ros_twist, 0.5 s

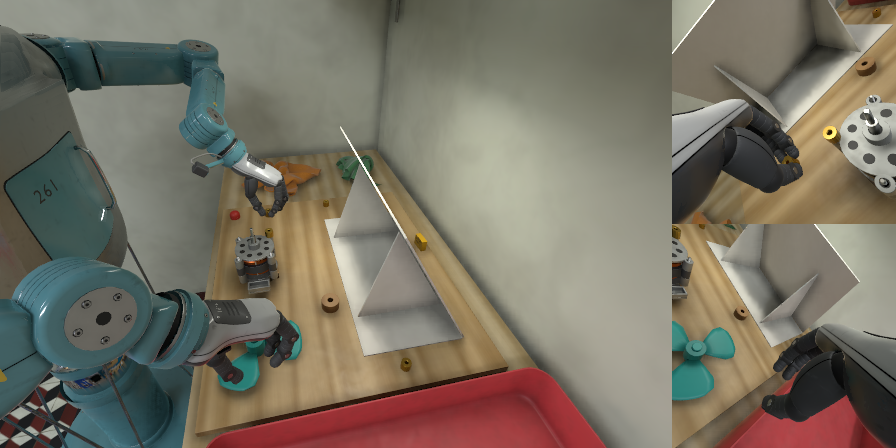R 429 -308 167, 0 0 -100, 92 39 0, 32, tips 15 23 124, 24 70 125, 6 70 126. L 456 93 126, 0 0 -100, -100 9 0, 7, tips 16 -33 124, 23 -52 124, 6 -58 125. Base. Camera 482 -544 547, 16 79 -60, 98 -20 1

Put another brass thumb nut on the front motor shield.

right_twist: {linear: {x: 0.000, y: 0.000, z: 0.000}, angular: {x: 0.00, y: 0.00, z: 0.00}}
right_gripper: {position: 0.032}
right_thumb: {thumb_x: 0.000, thumb_y: 0.000, thumb_z: 0.000}
right_index: {index_x: 0.000, index_y: 0.000, index_z: 0.000}
right_middle: {middle_x: 0.000, middle_y: 0.000, middle_z: 0.000}
left_twist: {linear: {x: -0.098, y: -0.170, z: 0.095}, angular: {x: 0.00, y: -0.01, z: 0.04}}
left_gripper: {position: 0.000}
left_thumb: {thumb_x: -0.001, thumb_y: 0.000, thumb_z: 0.002}
left_index: {index_x: 0.001, index_y: 0.001, index_z: 0.001}
left_middle: {middle_x: 0.000, middle_y: 0.000, middle_z: 0.000}
cmd_vel: {linear: {x: 0.000, y: 0.000}, angular: {z: 0.000}}
